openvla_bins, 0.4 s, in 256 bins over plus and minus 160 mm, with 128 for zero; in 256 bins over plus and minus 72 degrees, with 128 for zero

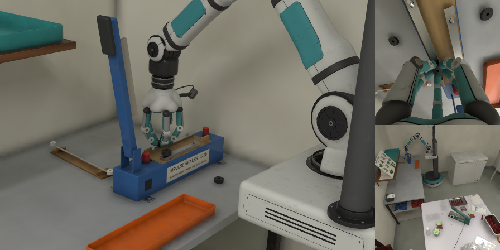R -71 40 1675, -5 94 33, -34 30 -89, 19, tips 0 -17 145, 17 -5 146, 12 13 146, -10 14 145, -17 -4 146. Base. Camera 1498, 5 -94 -33

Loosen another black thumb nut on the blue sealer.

128 128 128 131 57 102 28 128 118 134 144 125 137 138 139 137 119 140 137 112 121 138 128 128 128
